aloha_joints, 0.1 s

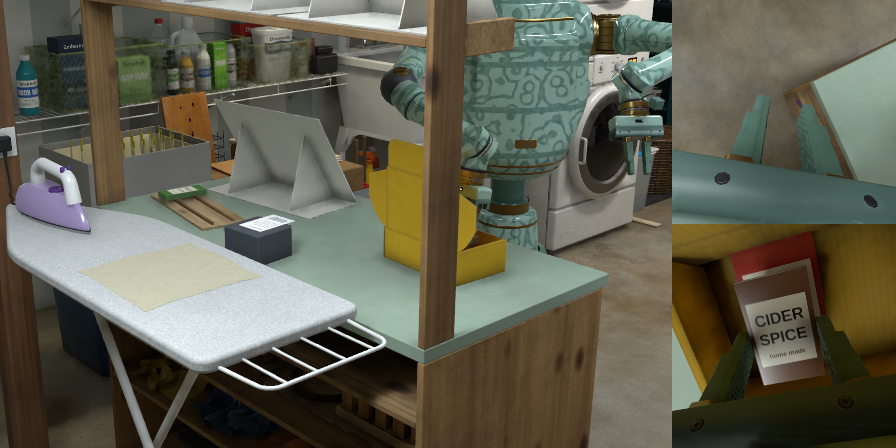R joints 77 31 -95 65 -137 89 74, 575 -275 901, 10 -19 -98, -86 -51 1, 54. L joints 99 31 -106 95 -134 76 49, 577 137 1044, 45 -2 -89, -3 -100 1, 26. Torso joints 401. Base. Camera 2641 -757 1614, -95 9 -31, 10 100 0
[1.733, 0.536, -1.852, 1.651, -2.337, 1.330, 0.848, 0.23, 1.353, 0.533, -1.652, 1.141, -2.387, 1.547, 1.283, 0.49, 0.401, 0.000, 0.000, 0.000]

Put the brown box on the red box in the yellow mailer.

[1.733, 0.536, -1.852, 1.652, -2.337, 1.330, 0.849, 0.23, 1.293, 0.504, -1.641, 1.064, -2.391, 1.470, 1.280, 0.44, 0.401, 0.000, 0.000, 0.000]
